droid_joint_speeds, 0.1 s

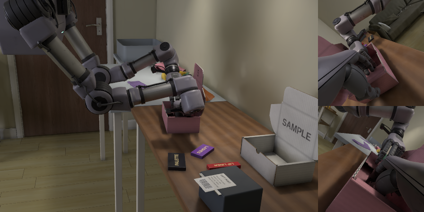R joints 29 -9 73 51 -96 -79, 535 -12 14, -1 37 -93, -4 93 37, 0, tips 15 49 121, 21 54 127, 5 49 123, -12 43 56, -28 40 51. L joints 26 -7 92 40 -105 -71, 530 87 59, 9 -15 -99, -3 99 -15, 43, tips 15 -18 125, 23 -76 125, 5 -75 125, -11 -40 66, -27 -37 60. Torso joints 408. Base. Camera 323 -1243 508, 10 94 -32, 99 -10 3

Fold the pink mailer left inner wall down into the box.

[0.00, 0.00, 0.00, 0.00, 0.00, 0.00, 1.00, 0.000, 0.000, 0.000, 0.000, 0.000, 0.000, 0.000, 0.000, 0.000, 0.000, 0.000, 0.000, 0.000, 0.000, 0.000, -0.12, -0.01, 0.10, -0.10, 0.16, -0.16, 0.61, 0.000, -0.010, 0.000, -0.001, 0.014, 0.000, 0.000, -0.024, -0.001, 0.000, 0.000, 0.000, 0.000, 0.000, 0.000, 0.000, 0.000, 0.000, 0.00]
